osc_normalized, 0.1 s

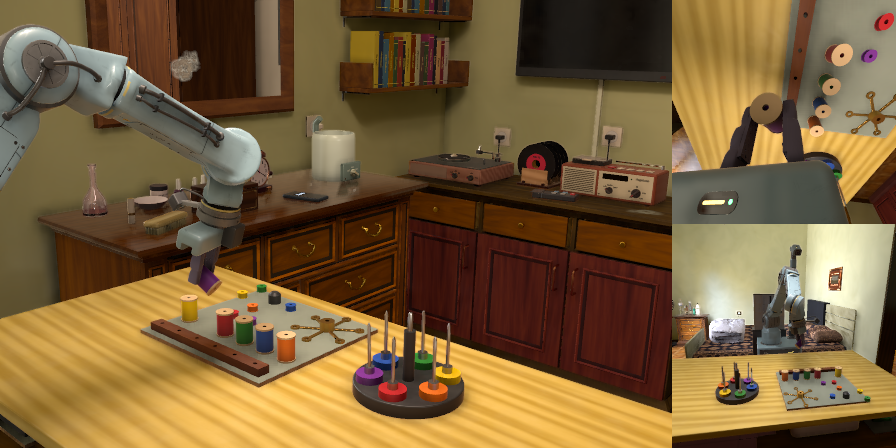R 597 110 162, -9 25 -97, 94 34 0, 29. Base. Camera -86 -806 527, 71 66 -25, 68 -73 1

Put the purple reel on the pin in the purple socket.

[0.036, -0.097, 0.016, 0.093, 0.017, -0.172, 0.36, 0.000, 0.000, 0.000]
